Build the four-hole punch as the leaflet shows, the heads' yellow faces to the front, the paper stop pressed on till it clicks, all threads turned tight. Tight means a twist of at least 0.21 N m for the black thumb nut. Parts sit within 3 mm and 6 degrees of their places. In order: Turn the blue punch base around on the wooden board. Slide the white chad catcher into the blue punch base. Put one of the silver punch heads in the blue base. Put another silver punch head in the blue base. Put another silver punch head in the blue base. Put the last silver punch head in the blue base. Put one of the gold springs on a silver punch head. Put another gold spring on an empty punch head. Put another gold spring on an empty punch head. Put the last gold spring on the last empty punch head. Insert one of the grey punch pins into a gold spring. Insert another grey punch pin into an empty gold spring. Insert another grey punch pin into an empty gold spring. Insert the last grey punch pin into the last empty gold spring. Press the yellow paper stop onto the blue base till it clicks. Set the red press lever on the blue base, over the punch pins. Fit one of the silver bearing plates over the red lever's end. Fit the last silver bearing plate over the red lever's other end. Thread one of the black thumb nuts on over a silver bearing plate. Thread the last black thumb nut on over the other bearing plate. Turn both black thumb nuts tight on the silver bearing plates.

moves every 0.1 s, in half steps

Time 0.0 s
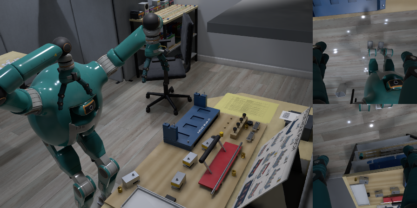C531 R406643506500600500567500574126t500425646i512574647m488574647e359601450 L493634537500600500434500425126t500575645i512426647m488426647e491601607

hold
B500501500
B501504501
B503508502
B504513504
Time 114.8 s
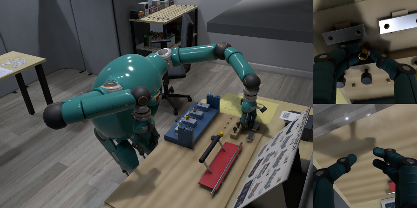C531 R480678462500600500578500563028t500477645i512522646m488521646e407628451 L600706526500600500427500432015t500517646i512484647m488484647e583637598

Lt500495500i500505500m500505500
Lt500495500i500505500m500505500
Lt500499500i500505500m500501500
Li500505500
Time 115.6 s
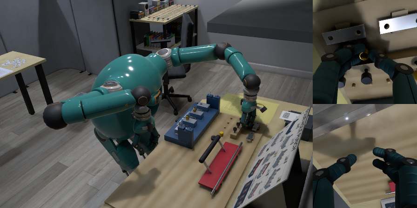C531 R480678462500600500578500563028t500477645i512522646m488521646e407628451 L601706526500600500427500432008t500514646i512492647m488486647e583637598

hold
L500492500i500504499m500507498
L500466500i500504499
L500438500
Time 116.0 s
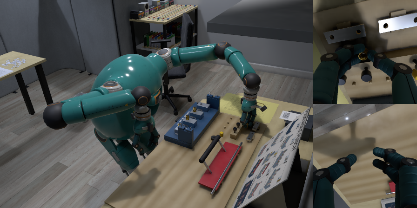C531 R480678462500600500578500563028t500477645i512522646m488521646e407628451 L601703526500600500426500432006t500512645i512492646m488486647e583635598

L500414500m500508497e490458503
L496404504500498500500e488448501
L481406513500494500500
L464420529502488500500t500493497
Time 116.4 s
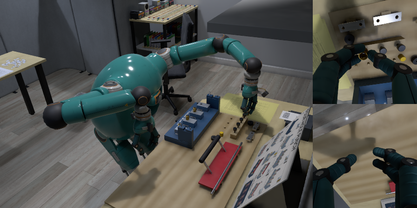C531 R480678462500600500578500563028t500477645i512522646m488521646e407628451 L599684527500600499428499431006t500512645i512493646m488486647e581625600

L445440544502480500500
L430458555500474500500i500504498m500508497
L424476562500472500500t500492497i500505498m500509497
L420486562500470502500
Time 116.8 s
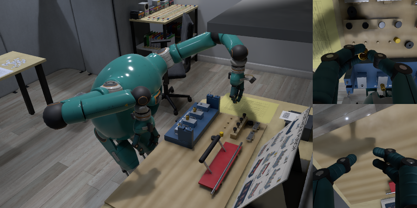C531 R480678462500600500578500563028t500477645i512522646m488521646e407628451 L585674538501600499441500419005t500512645i512493646m488486647e580618612

L418494562500470502500i500504498e492480561
L418498564500470502500e488478557
L420502564502470502500
L420504562502470502500
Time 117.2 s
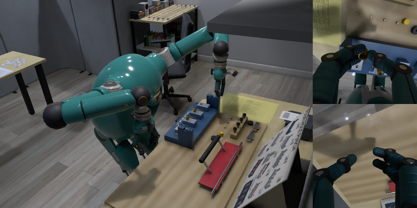C531 R480678462500600500578500563028t500477645i512522646m488521646e407628451 L568673551501600500460500408005t500512645i512493646m488486647e578614625

L420508562500472502500
L426520558500474502500
L443538546500478502500e494500527
L462552531502484502500e501506512
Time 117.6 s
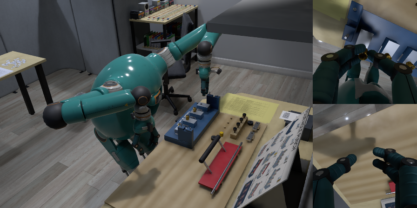C531 R480678463500600500578500563028t500477645i512522646m488521646e407628451 L553678563501600499478500402005t500512645i512493646m488486647e576613634

L481558513e508514499
L494552502e512518493
L500528500e506510496
L500508500
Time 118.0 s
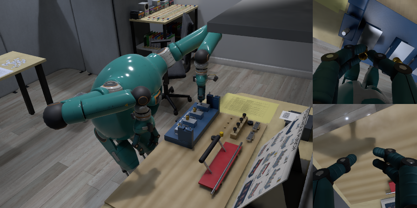C531 R480678462500600500578500563028t500477645i512522646m488521646e407628451 L550688565500600500481500402005t500512645i512493646m488486647e578616633

hold
Li500502499m500510496
hold
L504504498
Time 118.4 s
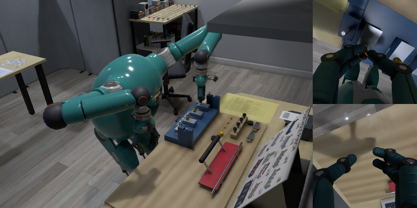C531 R480678462500600500578500563028t500477645i512522646m488521646e407628451 L550688565500600500481500402005t500512645i512493646m488487647e578616633

L506508496
L504510498
L502510500
L500510500
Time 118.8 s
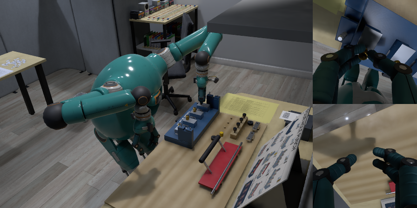C531 R480678462500600500578500563028t500477645i512522646m488521646e407628451 L551690564500600500481500402005t500512645i512493646m488487647e578617632

L500510500
hold
hold
L500500500
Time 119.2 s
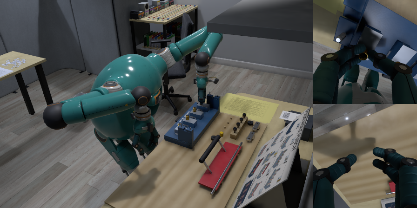C531 R480678462500600500578500563028t500477645i512522646m488521646e407628451 L551691564500600500481500402005t500512645i512493646m488487647e579618632

hold
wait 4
L500502500t500496499i500501500m500505498
Lt500499500i500501500m500501500
Lt500501500i500499500m500499500
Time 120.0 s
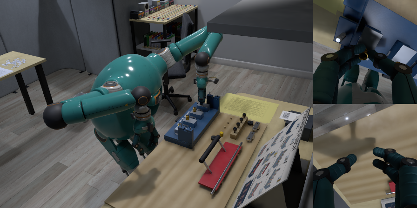C531 R480678462500600500578500563028t500477645i512522646m488521646e407628451 L551691564500600500481500402006t500513646i512493646m488486647e579618632

Lt500503500i500497500m500497500
Lt500504500i500495500m500496500
L500496500t500507499i500489500m500493499
L500470500t500508500i500486501m500492500
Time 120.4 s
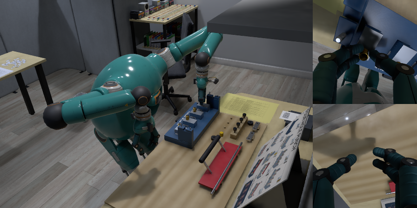C531 R480678462500600500578500563028t500477645i512522646m488521646e407628451 L551691564500600500481500402014t500517646i512488646m488482647e579618632

L504440498i500490501m500495500
L519418491498498500500m500498500
L539412481500494500500i500498500
L564428467500492500500e493482488
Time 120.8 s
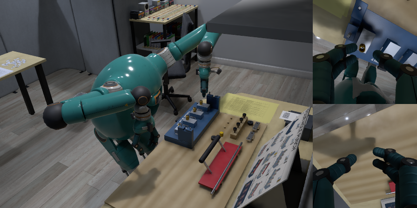C531 R480678463500600500578500563028t500477645i512522646m488521646e407628451 L555675562500600500483500401027t500523646i512479647m488478646e576614634

L583450456500490500500e500490474
L595470451500490500500e506498466
L599486451500488500500e509504457
L599500451500488498500
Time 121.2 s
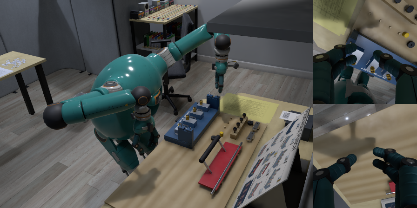C531 R480678462500600500578500563028t500477645i512522646m488521646e407628451 L574667552499600500491500400028t500523646i512478646m488478646e577613627

L599514451500488498500
L595534453500488498500
L585552456500490498500
L566574465500492498500
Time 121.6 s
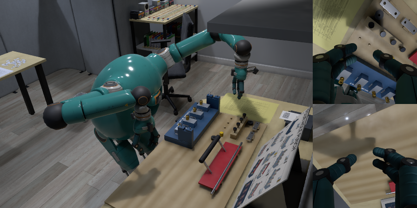C531 R480678462500600500578500563028t500477645i512522646m488521646e407628451 L594673543499600500499500400028t500523646i512478646m488478646e580618616

L548588474498494498500e512534471
L527584486
L510566495
L502538498
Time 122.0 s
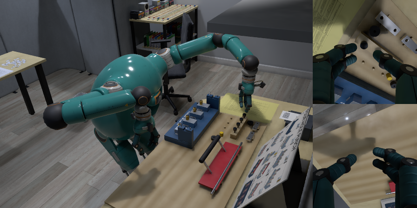C531 R480678462500600500578500563028t500477645i512522646m488521646e407628451 L601690539500600500502500400028t500523646i512478646m488478646e582625611

hold
hold
hold
L500516500
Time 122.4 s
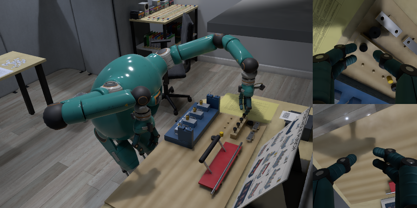C531 R480678462500600500578500563028t500477645i512522646m488521646e407628451 L601692539500600500502500400028t500523646i512478646m488478646e583626611

L500532500
L500536500
L500528500
L500518500
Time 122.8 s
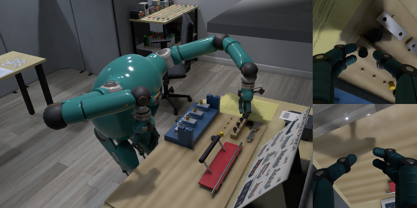C531 R480678462500600500578500563028t500477645i512522646m488521646e407628451 L601698539500600500502500400028t500523646i512478646m488478646e583628611

hold
L500500500
hold
Lt500495500i500504500m500504500
Li500505500
Lt500495500m500505500
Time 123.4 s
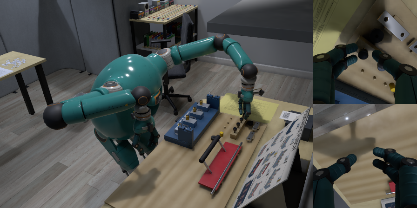C531 R480678462500600500578500563028t500477645i512522646m488521646e407628451 L601699539500600500502500400022t500520646i512481647m488480646e584629611

Lt500495500i500505500m500505500
Lt500495500i500505500m500505500
Lt500495500i500505500m500505500
Lt500495500i500505500m500505500
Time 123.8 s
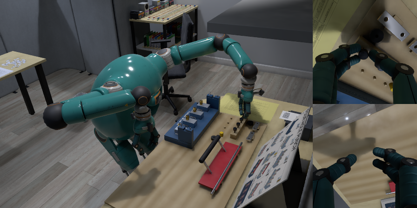C531 R480678462500600500578500563028t500477645i512522646m488521646e407628451 L601699539500600500502500400012t500515646i512486647m488485647e584629611

Lt500499500i500505500m500505500
Lt500497499i500502500m500501500
Lt500493497i500504498m500504498
Lt500488495i500506497m500506497
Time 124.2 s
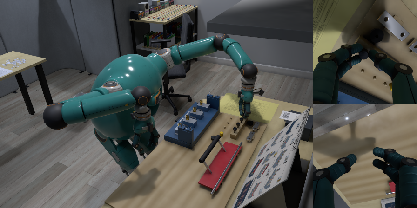C531 R480678462500600500578500563028t500477645i512522646m488521646e407628451 L601699539500600500502500400009t500514646i512487647m488487647e584629611

Li500508496m500507496
L500496500t500489495i500509497m500508497
L500472500
L498444500
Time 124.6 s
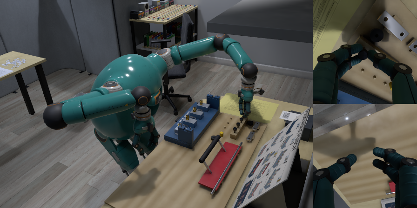C531 R480678462500600500578500563028t500477645i512522646m488521646e407628451 L601697539500600500502500400007t500512645i512488647m488487646e583628611

L490424505
L481414509
L461420521502498500500
L440432530e485458535
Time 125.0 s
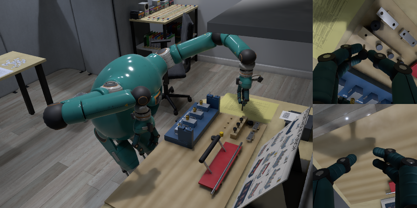C531 R480678462500600500578500563028t500477645i512522646m488521646e407628451 L596680541500600500502500400007t500512645i512488647m488487646e581621615

L427452537e485464543
L417470540e487474547
L413486544e489484545
L413494544e489486543
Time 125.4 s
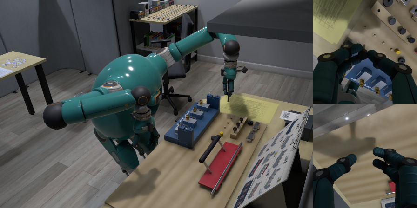C531 R480678462500600500578500563028t500477645i512522646m488521646e407628451 L579672550501600500502500400007t500512645i512488647m488487646e578615625

L411498545e489488539
L411500543e488488533
L413504542e490490529
L417506542e490490523
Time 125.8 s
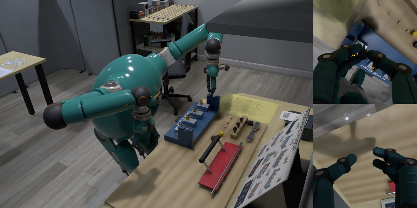C531 R480678462500600500578500563028t500477645i512522646m488521646e407628451 L560672559501600500502500400007t500512645i512488647m488487646e576612632

L436516533
L459526521
L481520509
hold
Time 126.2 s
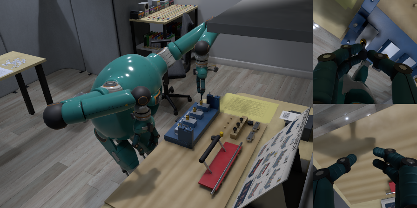C531 R480678462500600500578500563028t500477645i512522646m488521646e407628451 L551676564501600500502500400007t500512645i512488647m488487646e575612634

L500500500500500502500
hold
L502500500
L502504500t500490496i500510496m500509497
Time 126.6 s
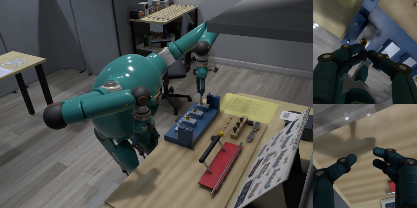C531 R480678462500600500578500563028t500477645i512522646m488521646e407628451 L551676564500600500502500400007t500512645i512488647m488487646e575612634

L502508502
L500510502
L500510502
L500510500
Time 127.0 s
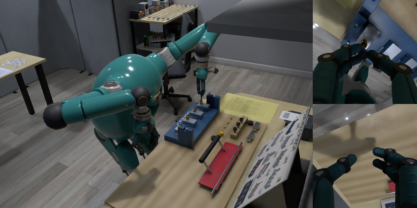C531 R480678462500600500578500563028t500477645i512522646m488521646e407628451 L551678564500600500502500400007t500512645i512488647m488487646e576613634

L500512500
L500512500
L500510500
L500510500
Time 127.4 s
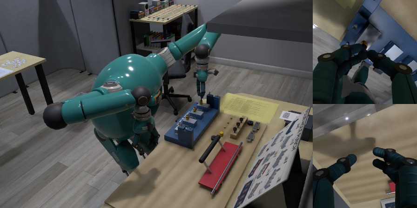C531 R480678462500600500578500563028t500477645i512522646m488521646e407628451 L551681564500600500502500400007t500512645i512488647m488487646e576614634

L500512500
L500512500
L498510500
L500510500
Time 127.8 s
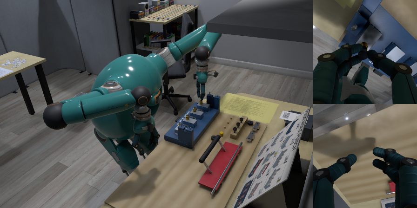C531 R480678462500600500578500563028t500477645i512522646m488521646e407628451 L551683564500600500503500400007t500512645i512488647m488487646e577615634

L500510500
L500510500
L500512500
L500512500
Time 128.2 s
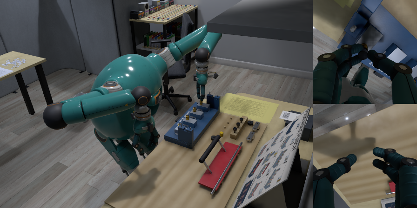C531 R480678462500600500578500563028t500477645i512522646m488521646e407628451 L551686564500600500502500400007t500512645i512488647m488487646e577616633

L500510500
L500510500
L500510500
hold
